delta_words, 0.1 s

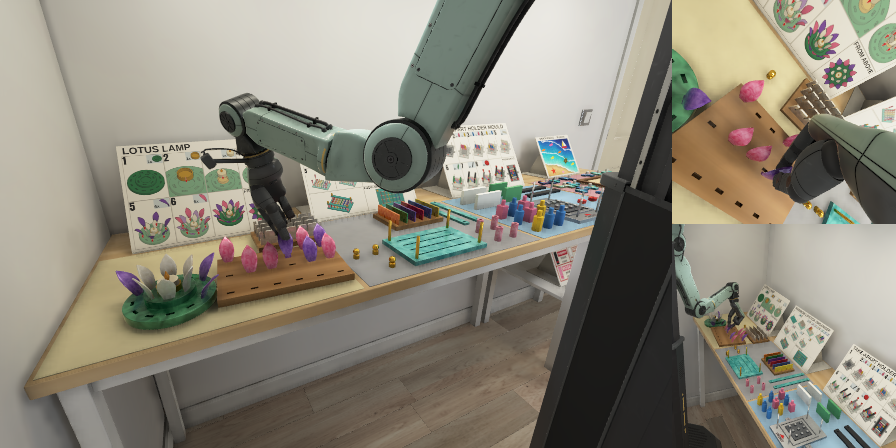R -124 270 650, 45 80 -40, -22 53 82, 0, tips 19 45 148, 22 64 150, 8 53 81, -13 49 72. Base. Camera 357, -1 36 93, 100 2 0

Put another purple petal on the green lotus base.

R left 30 up 21 near 25 ccw 14 tipleft 1t501510497i501491496m500500497r500501498 B500500500
